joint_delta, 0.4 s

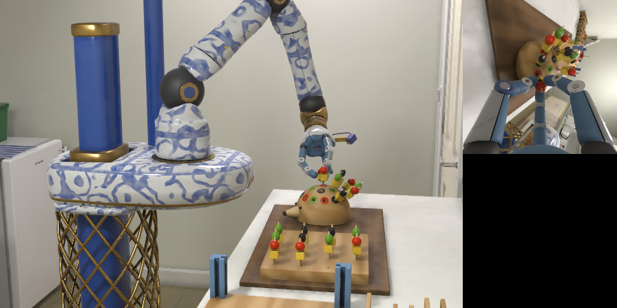R joints -37 41 3 120 124 -67 16, 405 44 102, 18 -81 -56, -43 -58 69, 14, tips 0 -13 146, 13 8 146, -15 9 146. Torso joints 571. Base. Camera 558 -1656 503, -22 96 -20, 98 22 -1

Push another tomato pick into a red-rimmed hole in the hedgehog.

R505506494507489513508486t500506497i496498498m508495496 B500500500
